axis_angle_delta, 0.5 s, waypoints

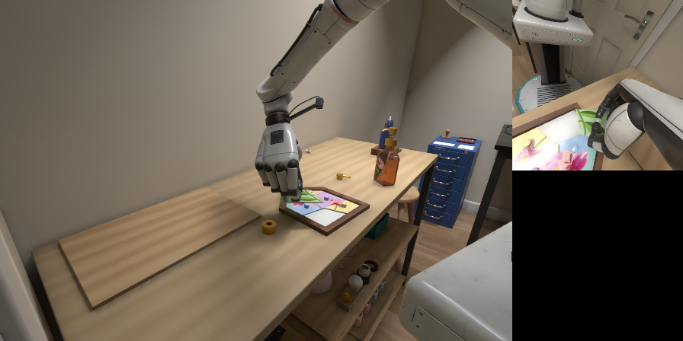R 545 72 72, -11 -24 -96, -75 66 -8, 2, tips 25 48 154, 26 80 157, 9 62 96, -14 59 85, -31 57 77. Base. Camera 48 454 387, 83 -43 -36, -47 -88 -1

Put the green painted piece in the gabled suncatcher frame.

position: -2.8 -5.1 -1.7; rotation: -0.08 0.20 0.98 30.6; gripper: 0.0; thumb: 0.0 0.3 -0.1; index: 0.0 -0.2 -0.1; middle: 0.0 0.0 0.0; ring: -0.1 -0.1 -0.1; little: 0.1 0.1 -0.1
base: 0.0 0.0 0.0
